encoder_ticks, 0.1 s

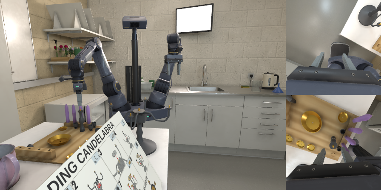R joints 33 -2 7 109 -19 65 67, 318 -402 1088, 0 0 -100, -100 -6 0, 52. L joints -20 -11 8 103 -19 91 26, 304 196 1244, 12 0 -99, 0 -100 0, 60. Torso joints 573. Base. Camera 1343 -249 1330, -96 22 -20, 22 97 -1
2420,2022,2124,3294,1828,2786,2813,52,1822,1924,2135,3221,1828,3082,2349,60,573,0,0,2048

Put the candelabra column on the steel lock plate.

2423,2030,2120,3308,1824,2763,2816,52,1822,1924,2135,3220,1828,3082,2349,60,573,0,0,2048
